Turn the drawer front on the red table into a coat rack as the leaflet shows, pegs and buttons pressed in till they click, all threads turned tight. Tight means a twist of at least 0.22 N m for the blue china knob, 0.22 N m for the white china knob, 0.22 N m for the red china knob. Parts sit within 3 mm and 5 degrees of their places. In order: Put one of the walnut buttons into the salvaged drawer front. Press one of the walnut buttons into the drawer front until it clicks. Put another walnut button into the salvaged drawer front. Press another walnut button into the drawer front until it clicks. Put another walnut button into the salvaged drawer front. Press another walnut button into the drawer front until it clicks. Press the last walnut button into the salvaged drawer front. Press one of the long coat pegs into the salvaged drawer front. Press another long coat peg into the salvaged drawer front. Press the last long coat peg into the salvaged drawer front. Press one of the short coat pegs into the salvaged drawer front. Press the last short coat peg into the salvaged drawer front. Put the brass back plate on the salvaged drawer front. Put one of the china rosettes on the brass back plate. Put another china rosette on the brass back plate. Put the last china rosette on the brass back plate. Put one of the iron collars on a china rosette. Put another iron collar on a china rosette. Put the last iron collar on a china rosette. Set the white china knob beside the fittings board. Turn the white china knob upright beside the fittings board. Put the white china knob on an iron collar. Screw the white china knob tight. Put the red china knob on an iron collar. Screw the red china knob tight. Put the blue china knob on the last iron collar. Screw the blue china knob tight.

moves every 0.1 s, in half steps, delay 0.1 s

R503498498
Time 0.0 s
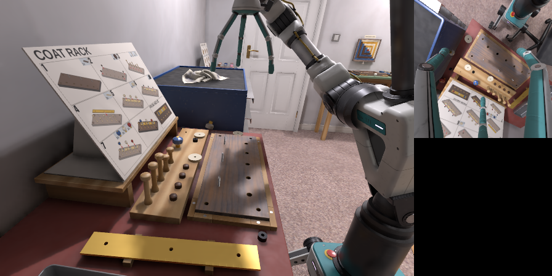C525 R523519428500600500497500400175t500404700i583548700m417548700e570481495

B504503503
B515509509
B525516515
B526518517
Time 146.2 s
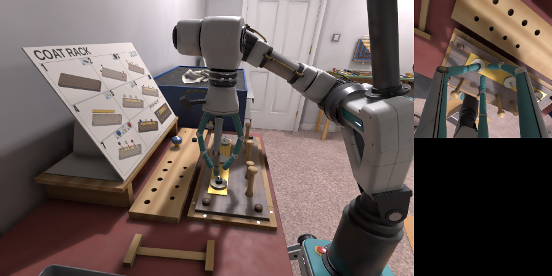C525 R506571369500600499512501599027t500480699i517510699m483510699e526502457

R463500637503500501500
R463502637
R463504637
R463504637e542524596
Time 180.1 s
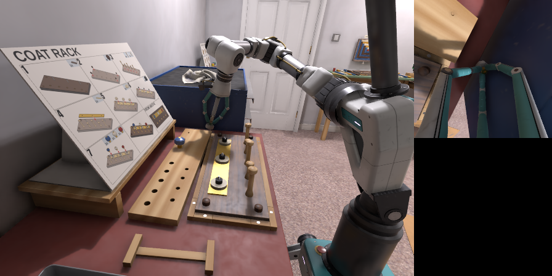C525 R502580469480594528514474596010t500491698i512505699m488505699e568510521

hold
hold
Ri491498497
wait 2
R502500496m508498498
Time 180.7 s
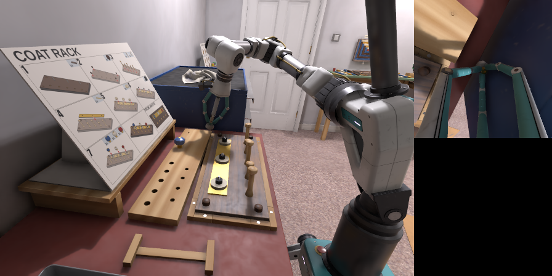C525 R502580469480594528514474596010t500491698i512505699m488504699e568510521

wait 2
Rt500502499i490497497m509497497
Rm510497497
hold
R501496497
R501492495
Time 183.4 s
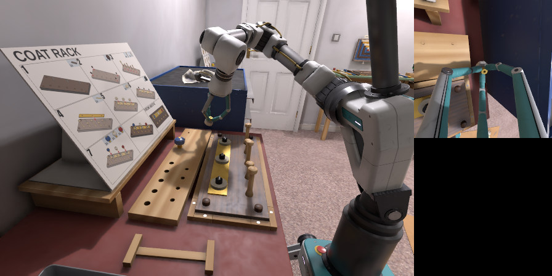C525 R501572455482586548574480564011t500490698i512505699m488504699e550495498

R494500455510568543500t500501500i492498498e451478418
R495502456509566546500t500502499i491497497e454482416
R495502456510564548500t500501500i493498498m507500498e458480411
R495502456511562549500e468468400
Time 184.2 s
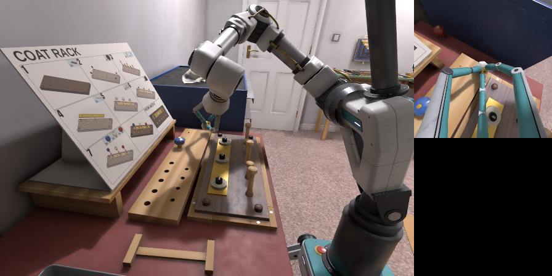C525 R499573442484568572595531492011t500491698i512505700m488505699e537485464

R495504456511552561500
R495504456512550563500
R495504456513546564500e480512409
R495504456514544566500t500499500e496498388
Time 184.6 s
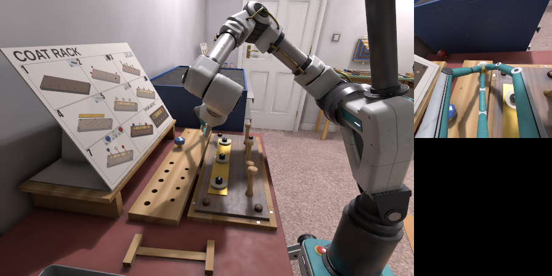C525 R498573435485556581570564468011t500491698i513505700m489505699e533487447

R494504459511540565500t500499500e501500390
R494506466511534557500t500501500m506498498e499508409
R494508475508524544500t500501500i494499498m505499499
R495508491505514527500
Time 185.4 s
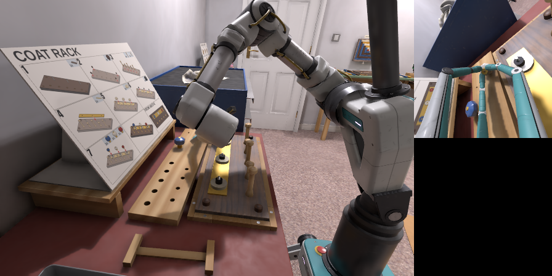C525 R496575429486542590523589461011t500491698i512505699m488505699e533488429

hold
hold
R502504499
R502510499
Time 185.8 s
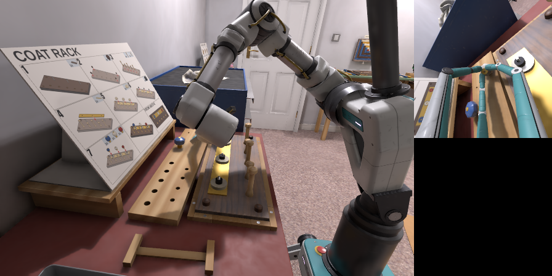C525 R496575429486542590523589461011t500491698i512505699m488504699e533488429

R502514499
R502516499i494500499m505501499
R500514500t500503499m506501499
R500512500i495502499m504502500
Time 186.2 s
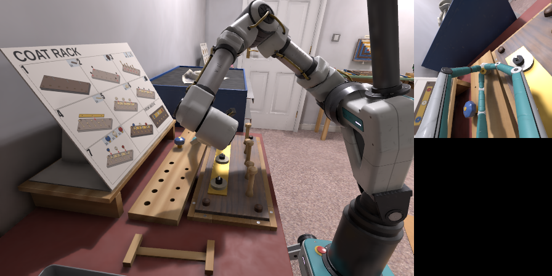C525 R496576429486542590523590462012t500487699i512501698m488501698e532490429

Rt500502499i498502500m501502500
R501510502t500501499i500503500m499502500
Rt500501500i501504501
Rt500501500i501505501m498504501
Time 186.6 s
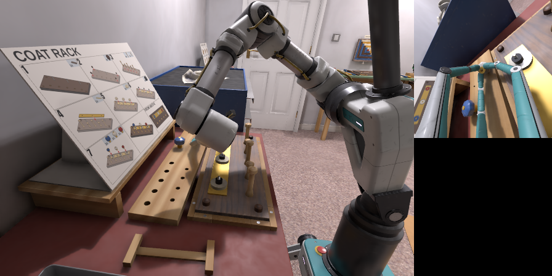C525 R496577429486542590523590462015t500484700i514499698m488499697e532490428

Rt500501499i502505501m497504501
Rt500500499i503506501m496505501
Rt500501498i503506500m496506501
Ri503505500m496505501
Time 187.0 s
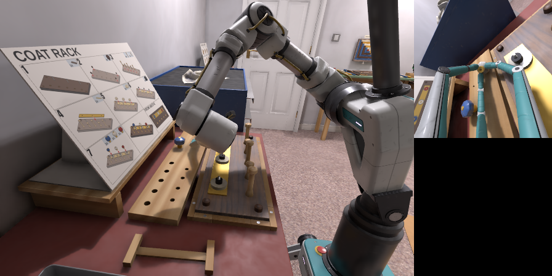C525 R496578429486542590523589462022t500481700i517504699m485503698e532490428

Ri501502500
hold
Ri496502500m504502500
Rt500503500i494500499m507501499
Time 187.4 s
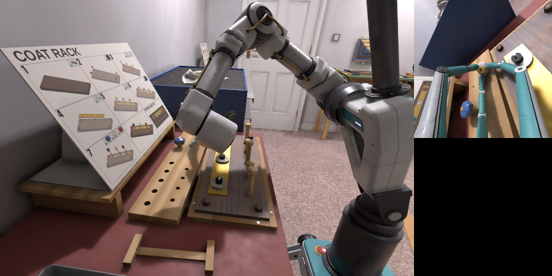C525 R496578429486542590523589461025t500482698i518507699m482506698e532490429

Rt500502500i496500499m505500499
Rt500503499i497497499m504498499
R502498499t500503499i496498499m503499499
R502496496m503499500
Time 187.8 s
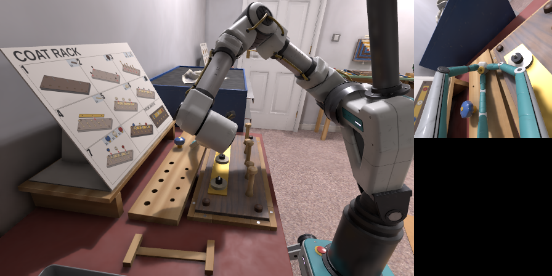C525 R496578429486542590523589461021t500482699i515508698m486507698e532490429

R505488481t500502500i497499500
R506482464
R508478463
R505480474t500501500i497499499m502499499
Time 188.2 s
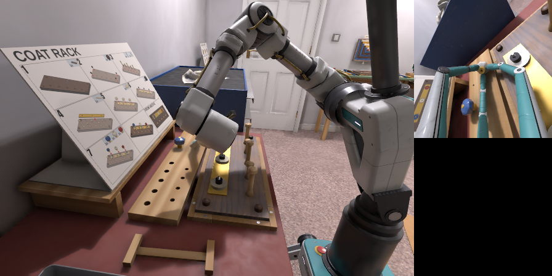C525 R496577426486542590523589461021t500484699i515509699m486508699e532490426

R501484495493500500500t500498500i500500499m499501499
R499486505483502499500t500492500i505503500m493504500
R499484514470502497500t500489501i509505501m490506501
R500484519460502496500t500491501m491505501
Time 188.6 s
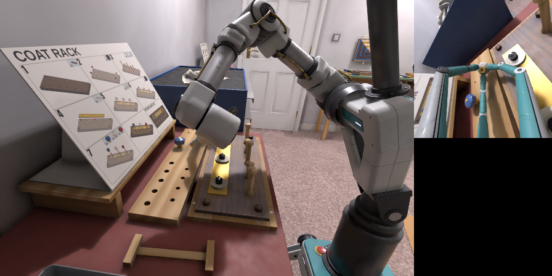C525 R496574424486546588523588458025t500481699i516509699m484509698e533488428

R498484520455502495500
R499484522454502493500
R498486520454502493500
R499486522454502493500
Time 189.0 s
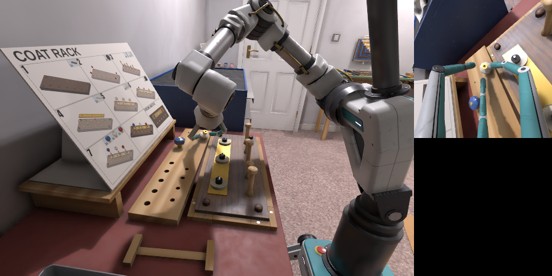C525 R496573427490570571526570434043t500472700i524514700m476514699e536483452

R497486523452504494500
R497488523452504494500
R497490523452504494500
R496490521454502493500
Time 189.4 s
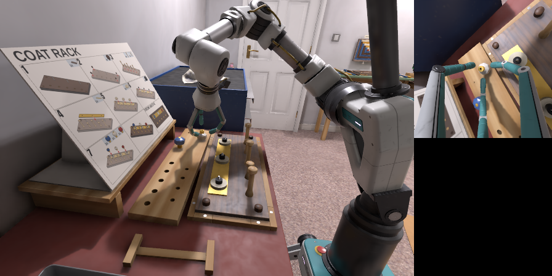C525 R495573430494588547527547416043t500472700i524514700m476514699e541485474

R499490522454502493500
R497490523454502493500e535542600
R497490523454504493500
R497490523454504493500
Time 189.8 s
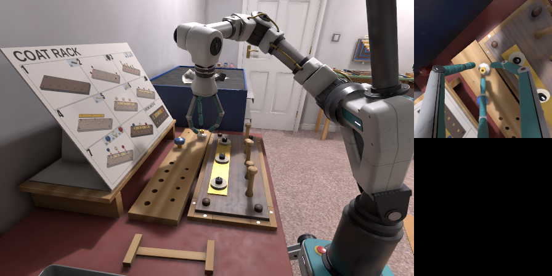C525 R495572432500598520527519406043t500472700i524514700m476514699e547492493

R497492523454504493500
R498494524454504493500
R498494524454504493500
R498496524453504491500
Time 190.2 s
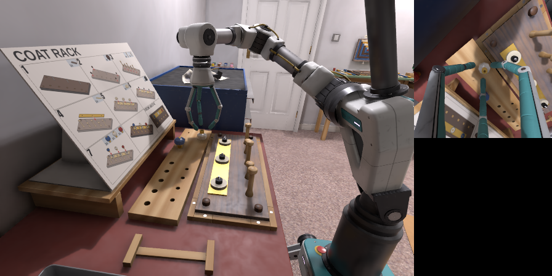C525 R495571435504600491525490404043t500472700i524514700m476514699e554503508

R497496523453502491500
R497496523455502492500
R497498518463502492500
R498500513471502494500
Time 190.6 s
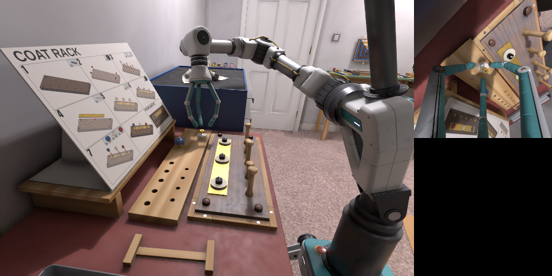C525 R494571437509594467523465409043t500472700i524514700m476514699e558512516

R500506504
R502508496
R503506493497500499500
hold
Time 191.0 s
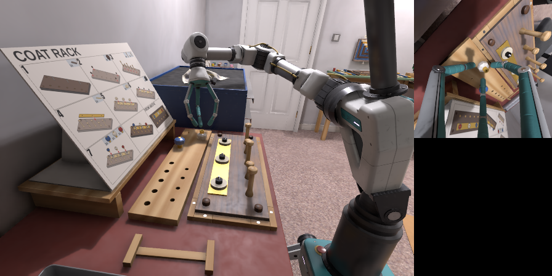C525 R494571438511588455521453414043t500472700i524514700m476514699e561517519

hold
hold
hold
R503484482511508503500t500505500i495497500m504497500
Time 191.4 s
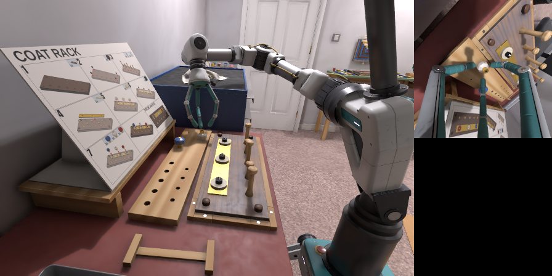C525 R494572438512588454521453414043t500472700i524514700m476514699e561518520

R505472469524518504500m508495500e491452477
R506476464529524506500t500505500i495497500m504498500
R506490475529524506500t500505500i496498500m504498500
R503504489521516504500t500505499i494497498m504498499
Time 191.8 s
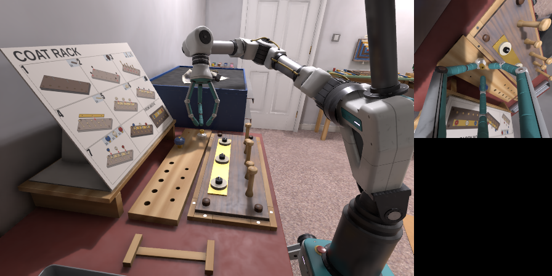C525 R494569434504594467511466406030t500478700i518511700m481511699e559509515

R501502497511508503500t500513496i484491494m516491495
Rt500502500i498499500m501499500
Rt500497501i505502502m496502502
hold
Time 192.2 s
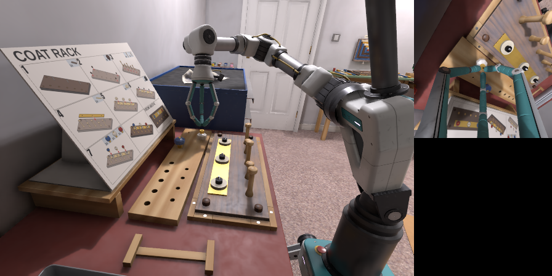C525 R494570434502596471508471405018t500483699i512507699m486508698e559507515

R502500496i504502501
R503506493
R502514492
R501520490
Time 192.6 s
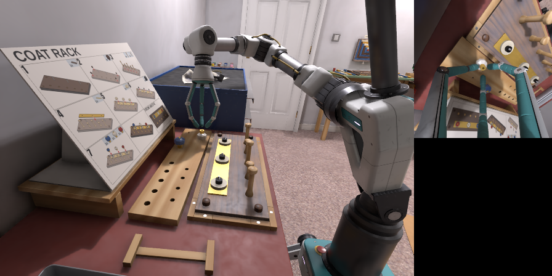C525 R494571434502596471508471405025t500481699i516509699m484509700e559508515

R501522490
R502518492
R503512493
hold
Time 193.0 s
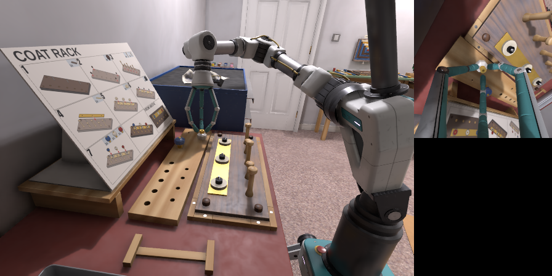C525 R494575432502596471508471405025t500481699i516509699m484509700e558509514

hold
R501498497
Rt500504500i496498500m505497500
hold
Rt500504500i496498500
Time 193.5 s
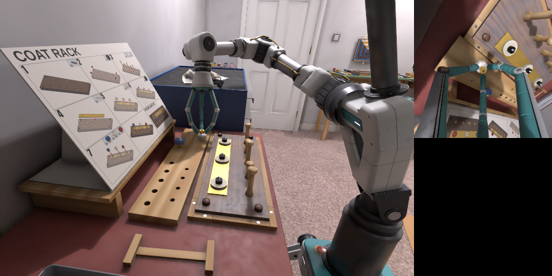C525 R494575432502596471508471405018t500484699i513508699m487507700e558509514

Rt500504500i496498500m505497500
Rt500504500i496497500
Rt500504501i500499500m501500500
Rt500505500i500500499
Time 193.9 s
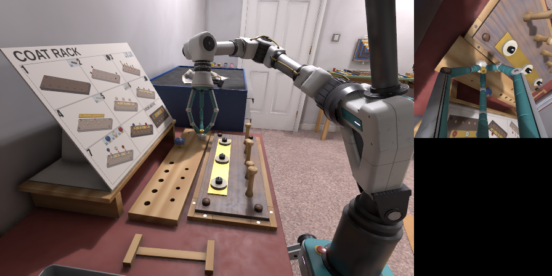C525 R494575432502596471508471405014t500487700i512507700m489506700e558509514

Rt500506500
Rt500507499
Rt500506500
Rt500502500m503497499
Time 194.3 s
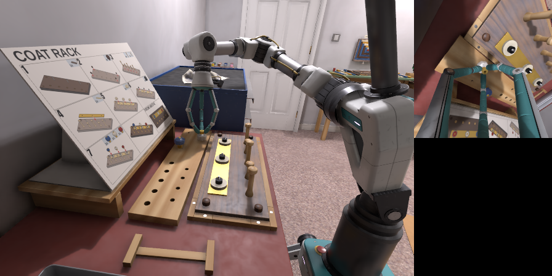C525 R494575432502596471508471405012t500493700i514508700m488508700e558509514

Rt500503498i492496497m509495496
Rt500505497i489494496m512494495
Rt500506497
Rm510497497
